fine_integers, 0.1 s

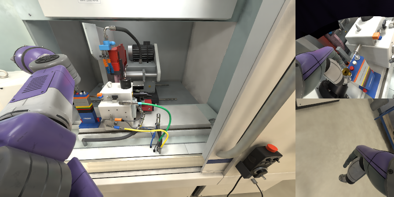R 60 -372 640, -48 4 -88, 68 -62 -39, 13, tips 14 27 125, 15 67 125, 6 43 74, -10 40 66. L 230 747 1183, 0 0 -100, -100 -9 0, 13, tips 16 -27 124, 16 -66 125, 7 -45 62, -11 -44 55. Base. Head 37 31. Camera 79 54 1455, 68 52 -52, 60 -80 0
5975,-37225,63964,-25510,-12138,6218,1310,1439,2698,12461,1507,6667,12545,620,4349,7417,-980,4016,6563,23048,74716,118264,-23190,21142,-42,1310,1611,-2724,12401,1551,-6553,12546,690,-4514,6238,-1076,-4359,5537,0,0,0,6493,5488

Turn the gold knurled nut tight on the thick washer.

5953,-37209,63967,-25511,-12138,6217,1281,1453,2754,12413,1492,6578,12490,634,4322,7402,-978,4016,6572,22968,74853,118201,-25605,18227,-20,1434,1583,-2663,12410,1505,-6580,12539,690,-4519,6234,-1079,-4366,5540,0,0,0,6488,5488
